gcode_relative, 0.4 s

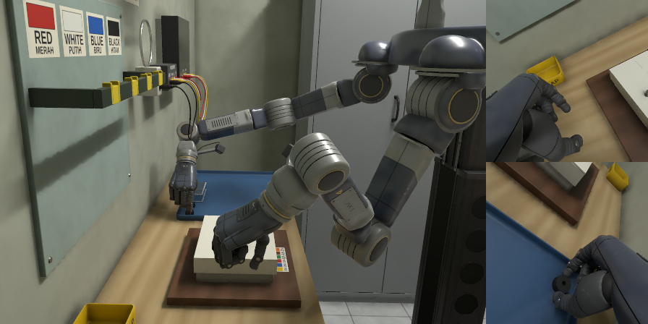R 610 -159 20, 0 0 -100, 1 100 0, 12, tips 15 29 125, 16 67 126, 6 43 74, -10 41 66, -22 39 60. L 463 350 133, -1 -26 -97, -100 2 0, 21, tips 15 -21 124, 15 -72 125, 6 -44 74, -10 -40 66, -21 -39 60. Base. Camera 468 980 483, -1 -96 -26, -100 1 2

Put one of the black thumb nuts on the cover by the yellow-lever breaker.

T1 G91 G1 X0.5 Y0.5 Z0.2 A0.0 B0.0 C0.0 S0.0
T1 M100 (thumb) 0.9 9.9 -3.5
T1 M100 (index) 0.9 -9.5 -3.4
T1 M100 (middle) 0.1 -0.1 -2.4
T1 M100 (ring) 0.1 0.2 -3.1
T1 M100 (little) 0.6 0.0 -2.3
T2 G91 G1 X0.0 Y0.0 Z0.0 A0.0 B0.0 C0.0 S21.8
